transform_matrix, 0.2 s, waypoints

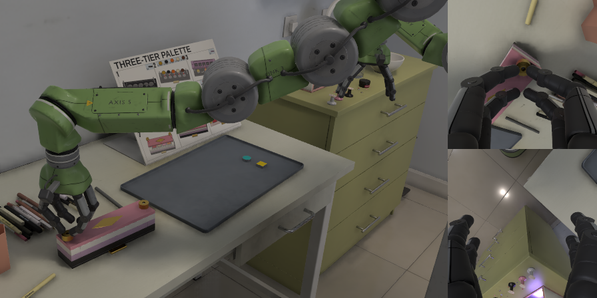R 436 -259 203, 0 0 -100, 60 80 0, 126, tips 18 -74 147, 18 74 147, -18 74 147, -18 -74 147. L 437 640 79, 4 -5 -100, 75 66 0, 8, tips 18 12 144, 18 -12 145, -18 -10 144, -18 9 144. Base. Camera -418 964 695, 69 -57 -44, -61 -79 6
right matrix: -0.799 0.601 0.000 0.436 0.601 0.799 0.003 -0.259 0.002 0.002 -1.000 0.203; gripper: 0.126; thumb: 0.018 -0.074 0.147; index: 0.018 0.074 0.147; middle: -0.018 0.074 0.147; ring: -0.018 -0.074 0.147
left matrix: -0.655 0.754 0.044 0.437 0.752 0.657 -0.051 0.640 -0.068 0.000 -0.998 0.079; gripper: 0.008; thumb: 0.018 0.012 0.144; index: 0.018 -0.012 0.145; middle: -0.018 -0.010 0.144; ring: -0.018 0.009 0.144
base: 0.000 0.000 0.000

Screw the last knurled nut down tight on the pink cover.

right matrix: -0.799 0.601 0.000 0.436 0.601 0.799 0.003 -0.259 0.002 0.003 -1.000 0.203
left matrix: -0.846 0.531 0.055 0.441 0.530 0.847 -0.037 0.644 -0.067 -0.002 -0.998 0.076; gripper: 0.031; thumb: 0.018 0.024 0.147; index: 0.018 -0.024 0.147; middle: -0.018 -0.022 0.147; ring: -0.018 0.022 0.147
